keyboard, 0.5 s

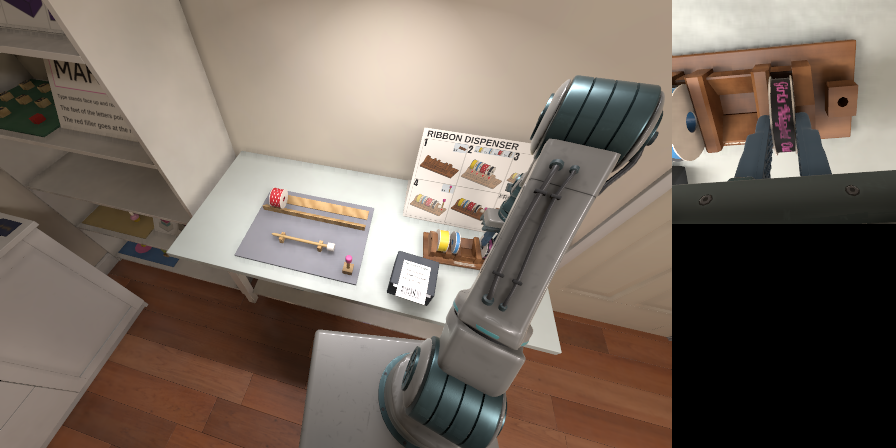R 457 683 447, -1 100 0, 98 0 -19, 18. Base. Camera 1568, 0 80 60, 100 0 0

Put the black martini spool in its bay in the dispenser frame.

> f1 z10
